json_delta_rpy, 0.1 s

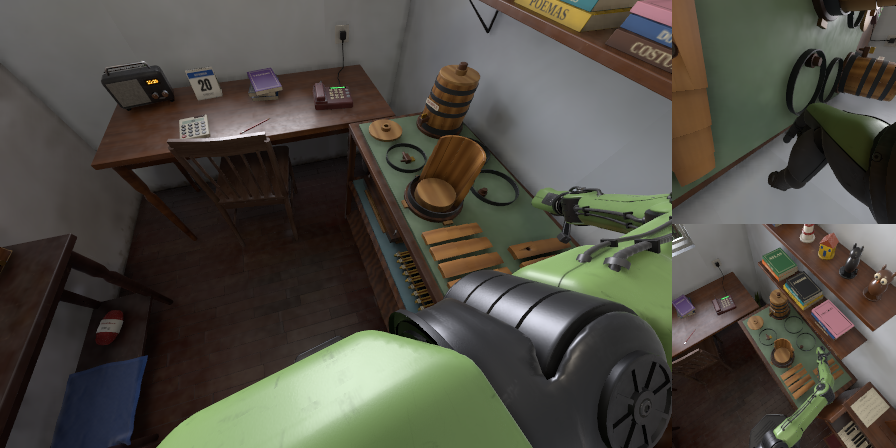R 229 -840 866, -18 -84 -50, 92 4 -40, 34, tips 15 13 124, 15 81 125, 6 43 74, -10 40 66. Base. Camera 114 -29 1451, 50 -22 -84, -41 -91 0

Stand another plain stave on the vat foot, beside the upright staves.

{"arm": {"position": {"x": -11.4, "y": -1.5, "z": -2.6}, "rotation": {"roll": 3.2, "pitch": -2.2, "yaw": -1.8}}}
